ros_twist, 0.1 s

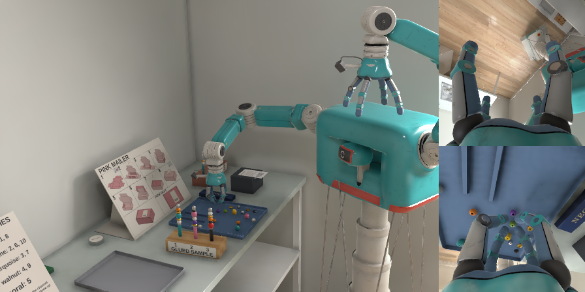R 419 -444 881, -1 0 -100, -100 -6 1, 19, tips 0 -16 123, 16 0 123, 0 16 123, -16 0 123. L 402 290 1399, 1 0 -100, 25 -97 1, 126, tips 0 73 123, 73 0 123, 0 -73 123, -73 0 123. Base. Camera 1399 1105 1713, -52 -80 -31, -83 55 -4

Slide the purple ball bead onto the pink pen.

right_twist: {linear: {x: -0.003, y: -0.010, z: -0.060}, angular: {x: 0.00, y: 0.00, z: 0.00}}
right_gripper: {position: 0.020}
right_thumb: {thumb_x: 0.000, thumb_y: 0.000, thumb_z: 0.000}
right_index: {index_x: 0.000, index_y: 0.000, index_z: 0.000}
right_middle: {middle_x: 0.000, middle_y: 0.000, middle_z: 0.000}
right_ring: {ring_x: 0.000, ring_y: 0.000, ring_z: 0.000}
left_twist: {linear: {x: 0.000, y: 0.000, z: 0.000}, angular: {x: 0.00, y: 0.00, z: 0.00}}
left_gripper: {position: 0.126}
left_thumb: {thumb_x: 0.000, thumb_y: 0.000, thumb_z: 0.000}
left_index: {index_x: 0.000, index_y: 0.000, index_z: 0.000}
left_middle: {middle_x: 0.000, middle_y: 0.000, middle_z: 0.000}
left_ring: {ring_x: 0.000, ring_y: 0.000, ring_z: 0.000}
cmd_vel: {linear: {x: 0.000, y: 0.000}, angular: {z: 0.00}}
